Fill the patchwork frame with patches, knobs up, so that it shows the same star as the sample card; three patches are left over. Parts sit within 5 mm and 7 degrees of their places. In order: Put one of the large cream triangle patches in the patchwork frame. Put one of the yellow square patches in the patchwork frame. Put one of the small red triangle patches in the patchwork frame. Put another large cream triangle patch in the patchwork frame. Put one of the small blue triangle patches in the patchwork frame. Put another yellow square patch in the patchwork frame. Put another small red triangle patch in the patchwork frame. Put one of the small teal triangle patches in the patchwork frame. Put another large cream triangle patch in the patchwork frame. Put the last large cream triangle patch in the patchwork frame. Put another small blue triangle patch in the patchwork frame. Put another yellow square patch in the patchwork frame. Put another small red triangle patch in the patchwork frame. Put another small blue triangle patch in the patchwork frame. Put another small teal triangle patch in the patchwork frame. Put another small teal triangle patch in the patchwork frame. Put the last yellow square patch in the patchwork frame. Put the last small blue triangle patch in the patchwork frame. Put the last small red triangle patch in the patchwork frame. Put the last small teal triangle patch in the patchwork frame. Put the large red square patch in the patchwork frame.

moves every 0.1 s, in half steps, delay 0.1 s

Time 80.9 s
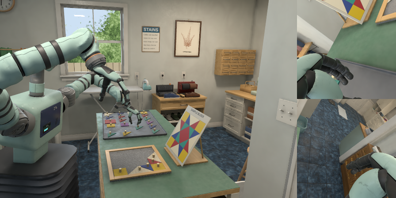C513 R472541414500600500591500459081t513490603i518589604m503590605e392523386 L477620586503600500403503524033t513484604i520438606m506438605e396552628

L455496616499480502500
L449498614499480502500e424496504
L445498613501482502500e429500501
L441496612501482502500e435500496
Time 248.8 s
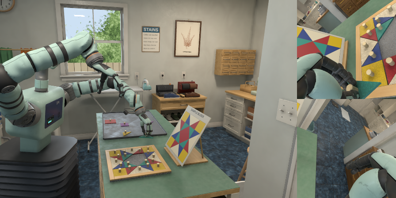C513 R464541444500600500591500459081t513490603i518589604m503590605e384524415 L497618529503600499431503572006t513471604i520453605m506453605e439556605

L475530399497552497500
L480532427498538499500
L485526458498524499500
L491512481
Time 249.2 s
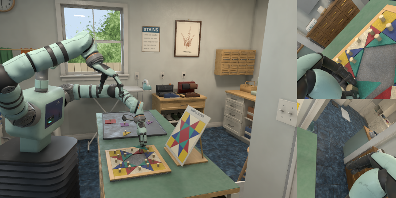C513 R464541444500600500591500459081t513490603i518589604m503590605e384524416 L492623507504600497462504593006t513471604i520453605m506453605e442569591

L497502497498502499500
hold
hold
hold
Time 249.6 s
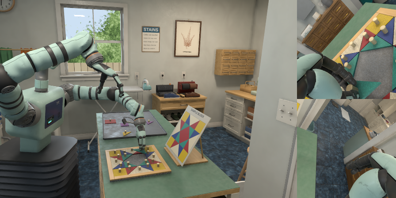C513 R464541444500600500591500459081t513490603i518589604m503590605e384524415 L491626505504600496467505594006t513471604i520453605m506453605e442572588

hold
L497496503
hold
hold
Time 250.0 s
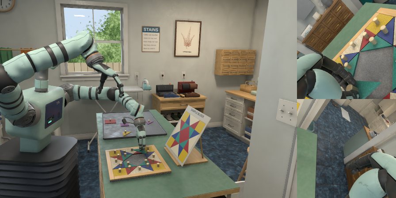C513 R464541444500600501591500459081t513490603i518589604m503590605e384524415 L491626505504600496467505594006t513471604i520453605m506453605e442572588

hold
L499512504498504499500
L499528504498506499500
L499528504498504499500
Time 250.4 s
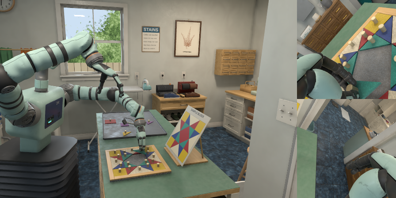C513 R464541444500600500591500459081t513490603i518589604m503590605e384524415 L491627505504600496468505595006t513471604i520453605m506453605e442573589

L499520504
L497512503
L499502504
L500498506
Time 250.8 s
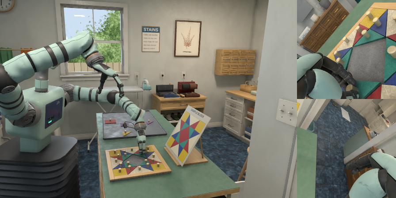C513 R464541444500600500591500459081t513490603i518589604m503590605e384524415 L492632505504600495470506595006t513471604i520453605m506453605e442577588

L498498506
L499498504
L499498504
hold
